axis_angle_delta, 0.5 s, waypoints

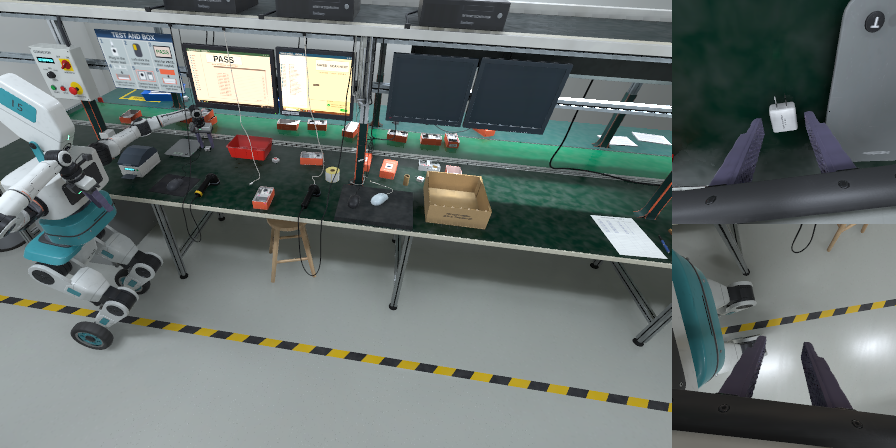R 270 -80 954, 11 22 -97, 94 -34 3, 48. L 301 813 779, -2 24 -97, -100 -10 0, 56. Base. Camera 1322 -1101 1838, -7 76 -64, 99 11 3

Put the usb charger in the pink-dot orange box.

left position: 0.0 0.0 0.5; gripper: 2.4
